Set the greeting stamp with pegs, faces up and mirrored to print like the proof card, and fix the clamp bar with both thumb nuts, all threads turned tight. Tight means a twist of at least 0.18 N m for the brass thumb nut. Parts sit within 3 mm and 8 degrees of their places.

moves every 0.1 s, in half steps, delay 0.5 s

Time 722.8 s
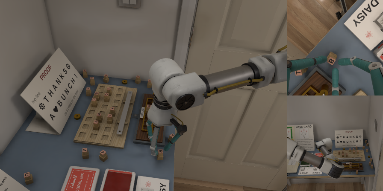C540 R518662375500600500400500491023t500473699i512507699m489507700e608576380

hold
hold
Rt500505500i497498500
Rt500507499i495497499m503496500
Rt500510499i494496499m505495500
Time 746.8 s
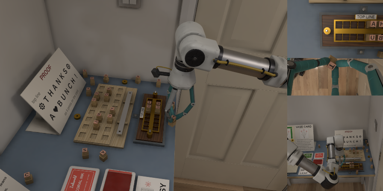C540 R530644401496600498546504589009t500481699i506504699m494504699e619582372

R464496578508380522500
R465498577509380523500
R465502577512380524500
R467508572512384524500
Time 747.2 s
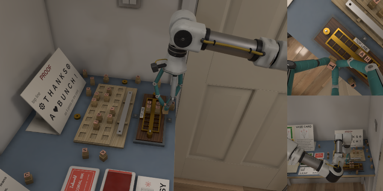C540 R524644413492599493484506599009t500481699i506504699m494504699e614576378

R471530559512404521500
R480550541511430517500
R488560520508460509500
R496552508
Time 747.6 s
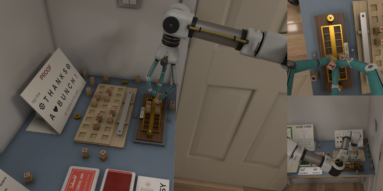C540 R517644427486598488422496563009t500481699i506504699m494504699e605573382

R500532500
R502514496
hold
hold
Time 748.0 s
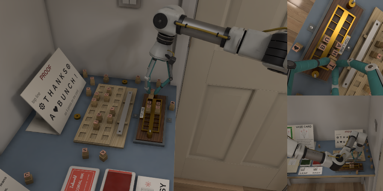C540 R512651437481597484402483511009t500481699i506504699m494504699e592574383

hold
hold
hold
hold
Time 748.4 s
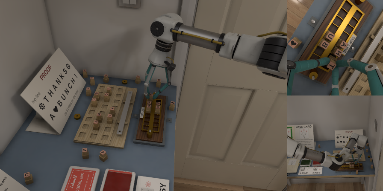C540 R512656438481597485402482509009t500481699i506504699m494504699e590575383

hold
R501498492503498500500
R498502488506498500500
R498504488
R499504493
R500502494502500499500
R502502496
R503500497502500499500
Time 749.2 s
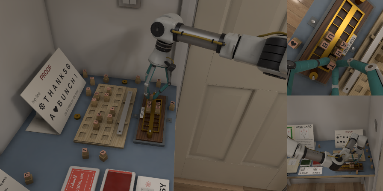C540 R512656438481597485402482508009t500481699i506504699m494504699e591576383

R504498499503500497500
R500500497508500491500
R495500494511500485500
R491502489516500481500
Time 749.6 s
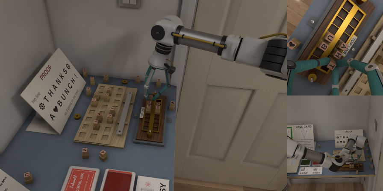C540 R512657437481597487402482507009t500481699i506504699m494504699e592576382

R491504489516500481500t500502500i499499500m500499500
R494506490511500485500t500503500i499498500m500499501
R496508493t500505500i499497500
Rt500507499i498495499m501497500
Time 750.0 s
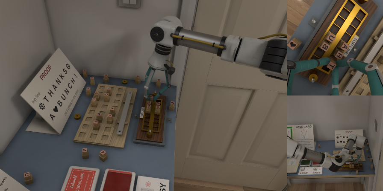C540 R512658437484598489402484507009t500481699i506504699m495504699e592576382

Rt500509499i497493499m501496500
Rt500511497i496491498m501494499
hold
hold
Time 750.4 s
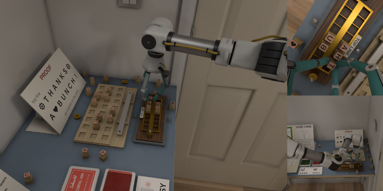C540 R511659436494600497400494506011t500480700i506505700m494504700e588578381

Rt500487500i507504500m493504500
Rt500488499i511506500m489507500
Rt500488499i511507500m488507500
Rt500493499i508505500m496503500
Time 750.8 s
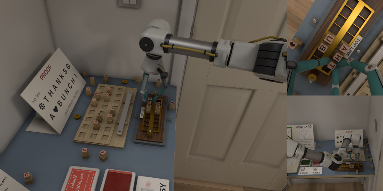C540 R511660436495600498400496506010t500481701i506505701m494504700e587578381

Rt500501500i498499500m503498500
Rt500504500i495496499m505496499
Rt500506500i494496499
hold
Rm501499500
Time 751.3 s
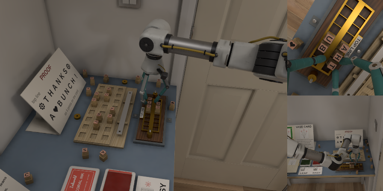C540 R511660436495600498400496506034t500469700i516511701m483511700e587578381

Rt500501500
Ri500499500
hold
hold
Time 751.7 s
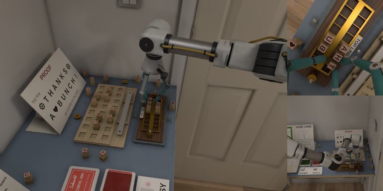C540 R511660436495600498400496506025t500472699i512508700m488507699e587578381

hold
R502474496
R505450496500494500500
R523434496503466500500
R545436494503434500500
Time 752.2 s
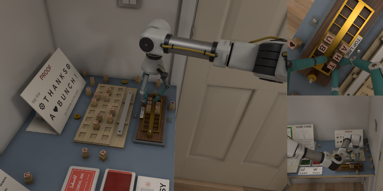C540 R511660436495600498400496506023t500473699i512507699m489507699e587578381

R564456493504404499500
R573476490503390497500
R576492491503382497500
R575500489503382497500
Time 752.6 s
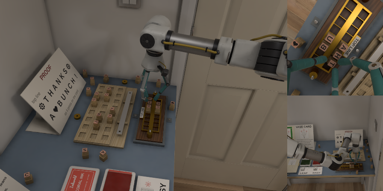C540 R512654436495600498400495500023t500473699i512506699m489507699e590576383

R570514490503390497500
R562530489502404496500
R542544494500436497500
R522546495500466500500
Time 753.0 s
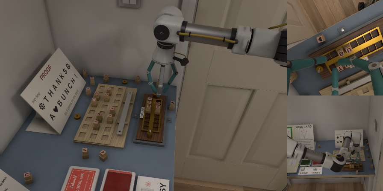C540 R524649435498600499419497442023t500473699i512506699m489506699e603568385

R507532496
R502514496500498500500
hold
hold
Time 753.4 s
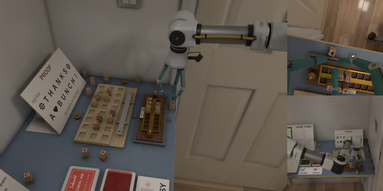C540 R535653434500600499465499406023t500473699i512506699m489506699e611562386

hold
R502510499503500500500
R500524497
R500534497
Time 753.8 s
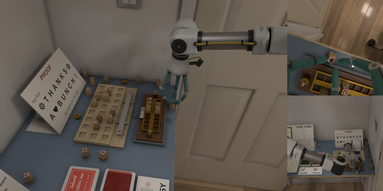C540 R536658434500600499470499405023t500473699i512506699m489506699e611564385

R500532497
R500520497
hold
hold
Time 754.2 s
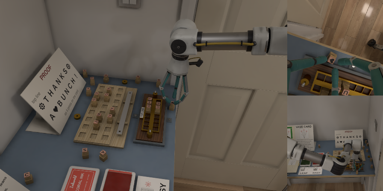C540 R536659434500600500470500405023t500473699i512506699m489506699e611564385

hold
Rt500509500i494497500m506497500
hold
hold
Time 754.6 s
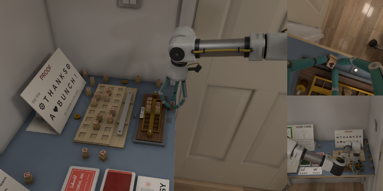C540 R536664434500600500470500405023t500473699i512506699m489506699e610567384

Rt500505500i496497500m503498500
Rt500507499i495496499m504496499
Rt500509498i494494498m504495498
Rt500511497i493493497m505493498
Rt500512496i494491496m505492497
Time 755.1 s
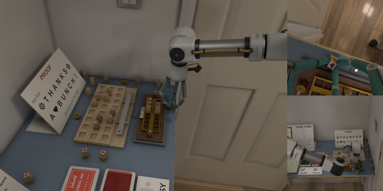C540 R536665434500600500470500405013t500480700i508505700m493505700e610567384

Rt500513495i494490495m505491496
hold
hold
hold
hold
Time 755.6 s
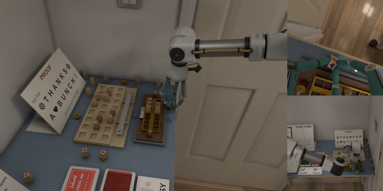C540 R536664434500600500470500405010t500481700i505505700m494504700e610567384

R500472497
R500444497500502500500
R499410498500506500500
R495396497498518501500
R483406501497550505500
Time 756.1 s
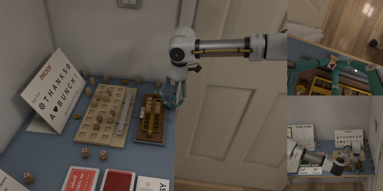C540 R536665434500600500470500405009t500481699i505504699m494504699e610567384

R470432505494584508500
R461462507489610509500
R457482508484620509500
R457496508482622507500
